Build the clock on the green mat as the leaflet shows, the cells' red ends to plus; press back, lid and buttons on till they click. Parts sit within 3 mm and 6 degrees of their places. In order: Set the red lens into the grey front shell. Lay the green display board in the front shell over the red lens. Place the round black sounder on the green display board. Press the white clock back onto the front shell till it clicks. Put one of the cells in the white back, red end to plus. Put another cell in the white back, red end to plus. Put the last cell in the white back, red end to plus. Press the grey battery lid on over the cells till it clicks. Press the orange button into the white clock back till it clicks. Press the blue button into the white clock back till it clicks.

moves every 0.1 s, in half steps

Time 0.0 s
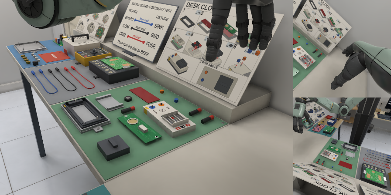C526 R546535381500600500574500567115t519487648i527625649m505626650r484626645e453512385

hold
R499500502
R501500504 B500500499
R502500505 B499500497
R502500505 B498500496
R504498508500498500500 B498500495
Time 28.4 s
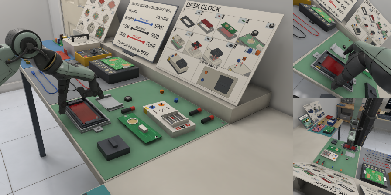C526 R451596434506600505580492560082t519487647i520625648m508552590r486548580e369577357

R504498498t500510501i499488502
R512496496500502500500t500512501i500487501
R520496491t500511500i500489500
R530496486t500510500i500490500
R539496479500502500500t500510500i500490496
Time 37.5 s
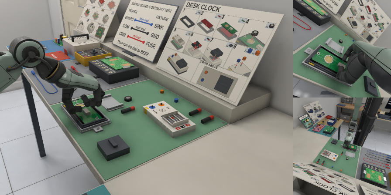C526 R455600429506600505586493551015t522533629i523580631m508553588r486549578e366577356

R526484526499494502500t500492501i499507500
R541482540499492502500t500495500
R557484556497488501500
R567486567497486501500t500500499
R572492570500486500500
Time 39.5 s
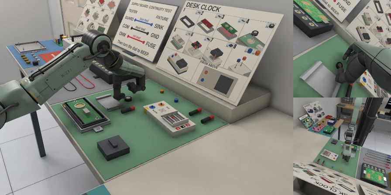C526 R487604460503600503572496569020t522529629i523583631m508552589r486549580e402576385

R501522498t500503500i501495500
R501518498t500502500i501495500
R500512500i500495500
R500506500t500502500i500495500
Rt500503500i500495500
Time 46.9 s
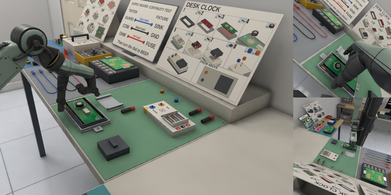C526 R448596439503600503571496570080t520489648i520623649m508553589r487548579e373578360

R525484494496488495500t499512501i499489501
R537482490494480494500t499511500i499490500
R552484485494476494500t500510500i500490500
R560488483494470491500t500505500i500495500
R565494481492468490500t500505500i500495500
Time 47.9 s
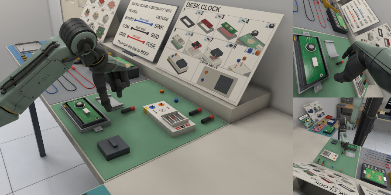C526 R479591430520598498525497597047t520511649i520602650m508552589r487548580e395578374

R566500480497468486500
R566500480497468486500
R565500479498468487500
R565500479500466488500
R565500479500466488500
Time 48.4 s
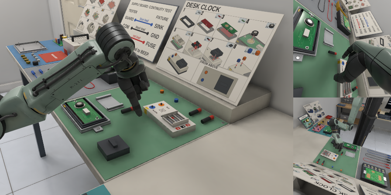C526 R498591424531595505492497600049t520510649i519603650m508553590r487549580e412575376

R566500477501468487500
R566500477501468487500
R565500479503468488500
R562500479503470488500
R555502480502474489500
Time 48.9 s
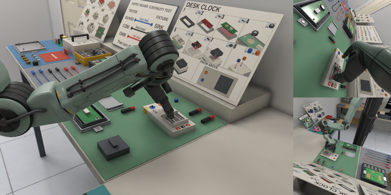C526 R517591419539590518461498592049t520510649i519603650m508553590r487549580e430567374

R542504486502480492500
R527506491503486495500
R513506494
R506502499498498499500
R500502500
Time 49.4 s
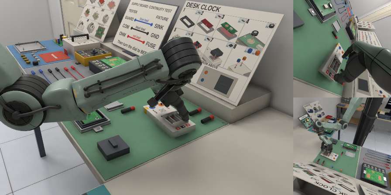C526 R524592417540588525450498587049t520510649i519603650m508553590r487549580e438563373

hold
hold
hold
hold
R500506500t500504500i500496500
R500512500t500505500i500494500
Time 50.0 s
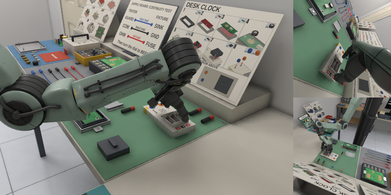C526 R523594417540588524450499587046t520512649i519600650m508553590r487549580e437563373

R500518500t500505500
R502520501503500499500t500505500i500495500
R502518501t500504500i500495500
R500512500t500504500i500495500
R500506500t500504500i500495500
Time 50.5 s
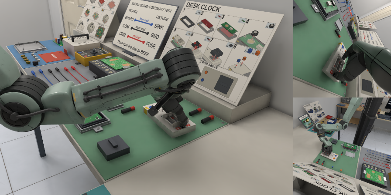C526 R524598417540588525450498587036t519517649i519593650m508553590r487549580e436564373

Rt500499500i500495500
Rt500503500
Rt501511499i501490499m500500497r500500497
Rt502519497i503483497m500499496r500500496
Rt502520497i503482497
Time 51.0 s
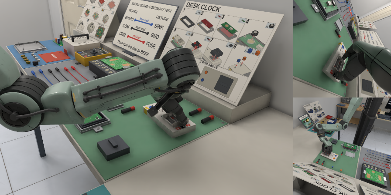C526 R524598417540588525450498587033t519519649i520591650m508552586r487549577e436564373

Rt502521497i503480497m500500496r500500497
Ri502480496m500500496r500500497
R497500501m500500496r500500497
R493496500m500500496r500501497
R485490502m500500496r500501497
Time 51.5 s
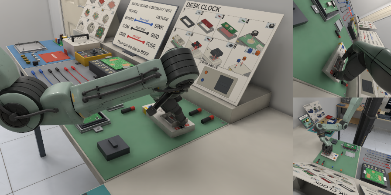C526 R523597417540588525450498587033t519519649i519590650m508552580r487549572e436564373

R465476504
R445466506500498500500m500501497r500501497
R424462509500496500500
R408464512
R401476512500496500500m500501499r500501498
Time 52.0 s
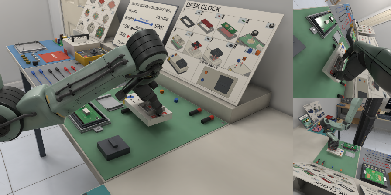C526 R503588419541588526449499586034t519519649i519590650m508553577r486550568e424570373

R398490513499494502500
R398498513501494503500
R398500513
R397500512502496501500
R399502511502494501500
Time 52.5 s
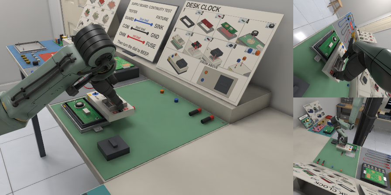C526 R474587423540588527445499584034t519519649i519590650m508554576r486551567e401577372

R407504511
R417508510501496503500
R436510508
R459512505
R479510504
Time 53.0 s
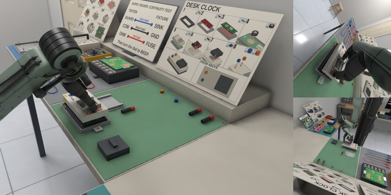C526 R457590425539588528444498583034t519519649i519590650m508554576r486551567e383579370

R493508500
hold
hold
R500500500500498500500
hold
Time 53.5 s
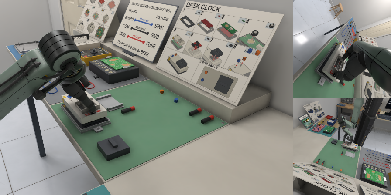C526 R456591425538588529443498582034t519519649i519590650m508554576r486551567e382579369

hold
R500500500
R499504502
R499506502
R500508500
R500510500
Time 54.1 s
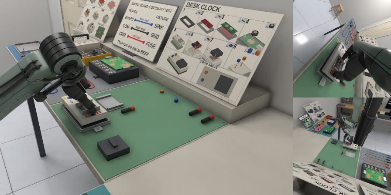C526 R456592425538588529443498582034t519519649i519590650m508554576r486551567e381579369

R500510500
R500506500
R500504500
hold
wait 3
R500504500
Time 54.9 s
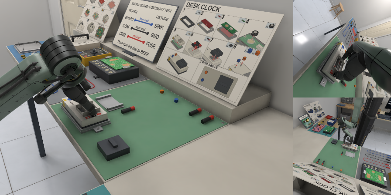C526 R456594425538588529443498582034t519519649i519590650m508554576r486551567e380579369

R500508500
R500512500
R500516500
R500520500
R500524500
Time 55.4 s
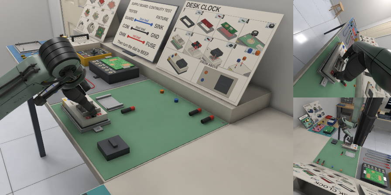C526 R456594425539587529443498582034t517519649i519590650m508554576r486551567e380579369

R502526501
R502528501
hold
R503526502
R503518502
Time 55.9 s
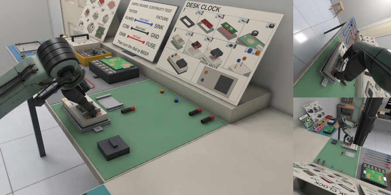C526 R456594425540587529444498583034t517520648i519591650m508554576r486551567e379579369

R503510502
R502504501
R502498501
hold
hold
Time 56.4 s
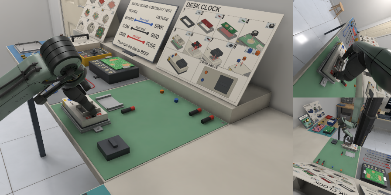C526 R456594425538588528443498582034t519519649i519590650m508554576r486551567e380579369

Rt501520497
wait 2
R500500500t500510499i501490499
R500498500t501500500i500499500
R500494500t500499500i500501500
R500490500
R500484500t500499500i500501500
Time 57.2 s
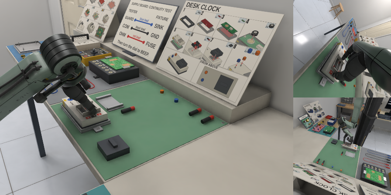C526 R456593425538588529443498582037t519517649i519592650m508554576r486551567e381579369

R500480500
R500484500t500496500i500505500m500499502r500499502
R500488500i500505500m500499507r500498506
Ri500504500m500498509r500497508
Rt501499500m500499509r500498508
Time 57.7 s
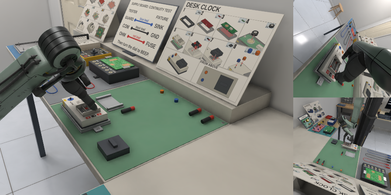C526 R456589425538588529443498582042t519514649i519597650m508552584r487548574e383579370

Rt501500500m500500506r500500506
Rm500501504r500500504
Ri500501500
Rt500497501i500505501r500500501
Rt500489501i500513501
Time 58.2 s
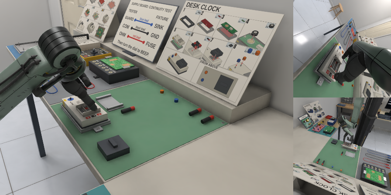C526 R456589425538588529443498582047t520512649i519601651m508553589r487548579e383579370

Rt500481500i500518500
Rt500479498i501518498
Rt500484498i501514498
Ri500508498
hold
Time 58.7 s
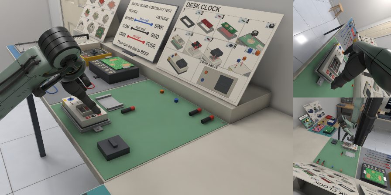C526 R456589425538588529443498582083t520487647i519625648m508553589r487548579e383579370

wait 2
Rt500503501i500497501
R504498500t500509502i500491502
R512496503t500512501i500488501
R528494503499500502500t500512500i500488500
R545494507t500510500i500489500
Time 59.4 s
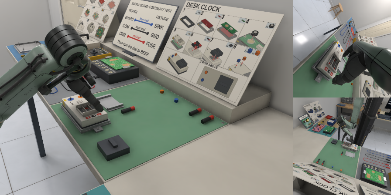C526 R461588426537588528443498582062t520501649i520610650m508553589r487548579e387579370

R565496509497500501500t499510500i500490500
R580496511494500501500t500509499i500490494
R588496514494500501500t500510493i501490488
R590498513t501511486i502491484
R591500512496500500500t501510483i502491487
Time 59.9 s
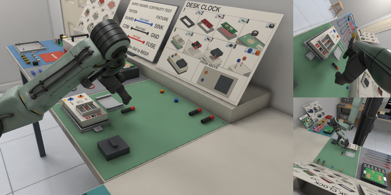C526 R484588429536590525443500582035t521519639i521592635m508553589r487548579e409576375

R591498512494500501500t502506487i502491493
R592498514t501506493i501491497
R593500513496502500500t501508497
R591500512t500510499i500495500
R590498513496500500500t500498501i500499500
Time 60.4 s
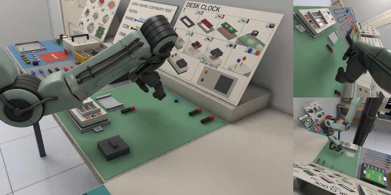C526 R507588432534591522443502582019t522529628i523581630m508553589r487548579e432566380

R591504512496500500500t500498500i500499500
R590512513496500500500t500501500i500499500
R583520511
R575524511497502498500t500505500
R567528509497502498500t500502499i500497499
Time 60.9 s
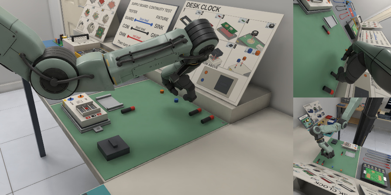C526 R533593436533593518442505582016t522532629i523580630m508553589r487548579e452551385

R557530507497500498500t500501500i500499500
R548534506i500499500
R539532505498502499500t500501500i500501500
R530528504i500501500
R518520502
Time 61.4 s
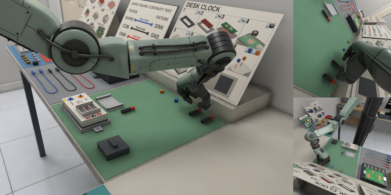C526 R545601438532593516443506582014t522533628i523579630m508553589r487548579e463537387

R506510499
R501504498
hold
hold
hold
hold
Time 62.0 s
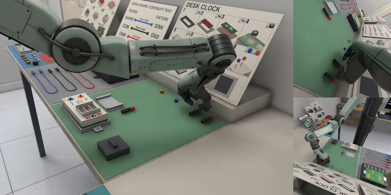C526 R545602437533593516443506582014t522533628i523579630m508553589r487548579e464536388

R499506502t500502500i500498500
R499512502500498500500t500505500i500496500
R501516503i500496500
R501520503i500496500
R499518502i500495500
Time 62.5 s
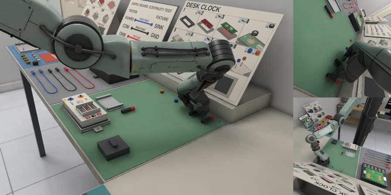C526 R545606438533593516442506581006t522538628i524574630m508553589r487548579e465534388

R500512500t500501500
R500506500t500502500i500495500
Rt500502500i500495500
Rt500503500i500495500
Rt500499500i500499500
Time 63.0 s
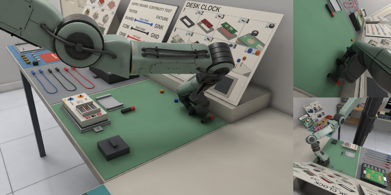C526 R545607438533593516442506581002t522540629i524568631m508553589r487548579e466534388

Rt500502498i500498498m500500499r500500499
Rt501505497i501496497m500500496r500500497
Rt501507497i501494497r500500496
Rm500500496
R498500499t501508497i501493497m500500496r500500497
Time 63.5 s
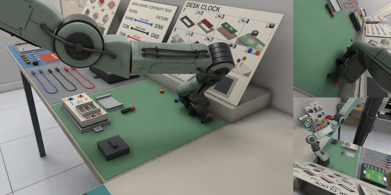C526 R545607438533593516442506581002t522540628i524568630m508553584r487548575e466534388

R497496498500502500500m500500496r500500497
R492490498500504500500m500500496r500500497
R485482498500508500500m500500496r500501497
R478476498500512500500
R473472498500514500500m500500497r500501497
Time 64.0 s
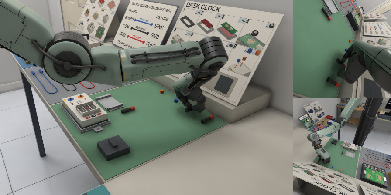C526 R541603437534593513449507586001t522540628i524568631m508553578r487549571e459543387

R471470498502516501500
R466466498502518501500m500501498r500501498
R463464496502520501500
R455466496502524501500r500502499
R448472496502528501500
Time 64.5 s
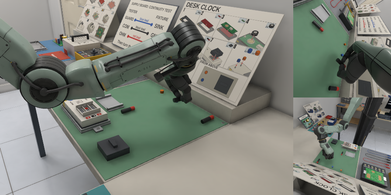C526 R531593436536593507467505594002t522540628i524568631m508554576r486551568e445556385

R442478495503530502500
R440488494503534502500
R439496493502534501500
R438500495502534501500
R438500495502534501500
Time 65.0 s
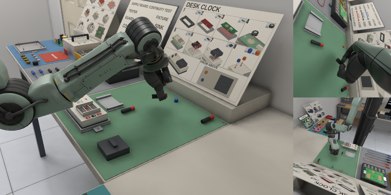C526 R514591434536593498499502600002t522540628i524568631m508554576r486552568e425569382

R439502493502534501500
R439502493503536499500
R439500493503536499500
R439500493502534501500
R439500493502534501500
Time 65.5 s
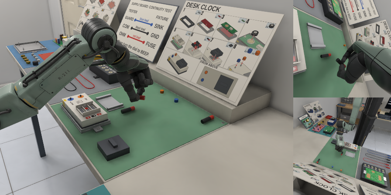C526 R496591431534593488533500594002t522540628i524568631m508554576r486552568e404577378

R439500493501534498500
R439502493501534498500
R439502493501534498500
R439500493500534500500
R440500494502534501500
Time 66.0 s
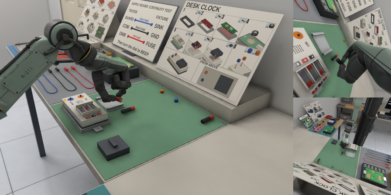C526 R479591429529593479563498578002t522540628i524568631m508554576r486552568e386579372

R440500494503534499500
R441502492501532498500
R445504494500530500500
R455504496500526500500
R470504496500518500500
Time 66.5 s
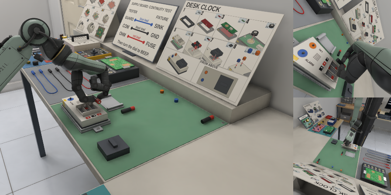C526 R464591427524593473582495557002t522540628i524568631m508554576r486552568e378579365

R482508498499510502500
R493506500
R498504499500502500500
hold
R500500500
hold
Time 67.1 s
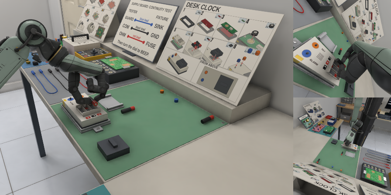C526 R462593426523593472584496554002t522540628i524568631m508554576r486552568e378579363

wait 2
R500502500
R500504500
R500506500502498501500
R500508500
R501510498502500501500
